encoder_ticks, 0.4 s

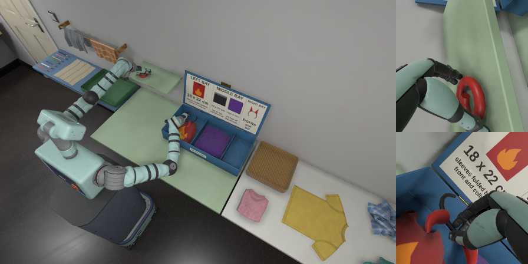R joints 52 40 -31 81 45 -70 57, 678 -240 142, 26 0 -97, 97 0 26, 4, tips 13 32 104, 17 49 105, 4 48 105. L joints 91 22 -17 34 60 -79 -22, 759 160 332, 39 34 -86, -65 76 0, 81, tips 12 7 104, 17 -87 105, 3 -88 105. Torso joints 262. Base. Camera -83 -784 1385, 48 28 -83, 51 -86 1
2639,2503,1696,2965,2563,1257,2691,4,13,32,104,17,49,105,4,48,105,3082,2297,1851,2435,2729,1150,1801,81,12,7,104,17,-87,105,3,-88,105,262,0,0,2048

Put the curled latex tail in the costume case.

2639,2502,1695,2964,2563,1257,2691,0,12,37,102,17,47,104,4,44,103,3082,2297,1851,2433,2729,1151,1799,52,13,-8,107,18,-75,107,3,-80,106,262,0,0,2048
